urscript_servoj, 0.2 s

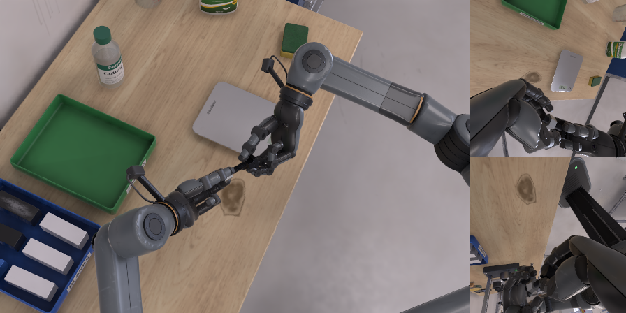R joints 82 20 -60 55 -45 89 -41, 489 202 269, -35 94 -4, -50 -22 -83, 7, tips 17 38 122, 25 61 124, 6 61 123, -14 43 57. L joints -16 84 22 108 -47 67 -80, 472 257 270, 23 -97 0, -27 -6 96, 35, tips 17 -22 124, 26 -73 125, 6 -72 124, -13 -40 65. Torso joints 656. Camera 88 456 1223, 39 -22 -89, -35 -93 8
servoj([1.4351, 0.3491, -1.0387, 0.9651, -0.7935, 1.5560, -0.7171]) # right
rq_move(236) # right
set_thumb([0.017, 0.038, 0.122]) # right
set_index([0.025, 0.061, 0.124]) # right
set_middle([0.006, 0.061, 0.123]) # right
set_ring([-0.014, 0.043, 0.057]) # right
servoj([-0.2762, 1.4597, 0.3868, 1.8877, -0.8270, 1.1681, -1.3972]) # left
rq_move(163) # left
set_thumb([0.017, -0.022, 0.124]) # left
set_index([0.026, -0.073, 0.125]) # left
set_middle([0.006, -0.072, 0.124]) # left
set_ring([-0.013, -0.040, 0.065]) # left
set_torso([0.656])

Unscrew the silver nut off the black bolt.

servoj([1.4268, 0.1899, -1.0526, 0.6921, -0.5724, 1.7689, -0.4891]) # right
rq_move(254) # right
set_thumb([0.021, 0.058, 0.113]) # right
set_index([0.025, 0.050, 0.119]) # right
set_middle([0.005, 0.052, 0.119]) # right
set_ring([-0.013, 0.043, 0.057]) # right
servoj([-0.3058, 1.3723, 0.4399, 1.9409, -0.9202, 1.1025, -1.4846]) # left
rq_move(162) # left
set_thumb([0.017, -0.021, 0.124]) # left
set_middle([0.006, -0.072, 0.125]) # left
set_ring([-0.013, -0.040, 0.066]) # left
